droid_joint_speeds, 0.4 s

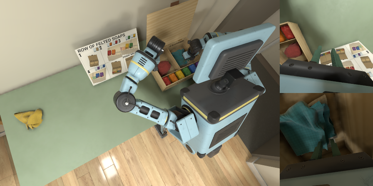R joints 130 38 -101 116 93 -88 83, 448 -169 856, -2 -11 -99, -11 -99 11, 27. L joints 151 48 -89 107 -68 115 33, 441 270 1080, -2 17 -98, 48 87 14, 32. Torso joints 341. Base. Camera 131 556 1868, 22 -23 -95, -46 -88 10

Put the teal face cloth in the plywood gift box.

[0.00, 0.00, 0.00, 0.00, 0.00, 0.00, 0.00, 0.81, 0.00, 0.00, 0.00, 0.00, 0.00, 0.00, 0.00, 0.71, 0.000, 0.000, 0.000, 0.000]
